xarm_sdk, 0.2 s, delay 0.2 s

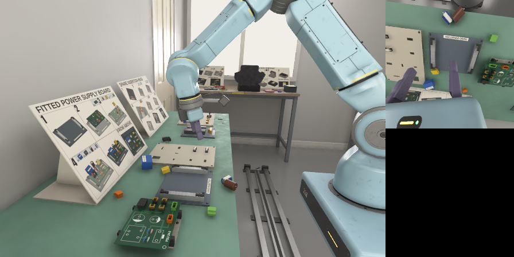R 495 -79 161, -24 -9 -97, -33 95 0, 69. Camera 433 580 383, 12 -95 -29, -99 -13 2
arm.set_servo_cartesian([495.3, -78.6, 160.5, -179.7, -15.0, -161.1])
arm.set_gripper_position(818)

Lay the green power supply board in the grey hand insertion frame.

arm.set_servo_cartesian([525.5, -17.7, 138.0, -179.7, -18.2, -166.9])
arm.set_gripper_position(540)
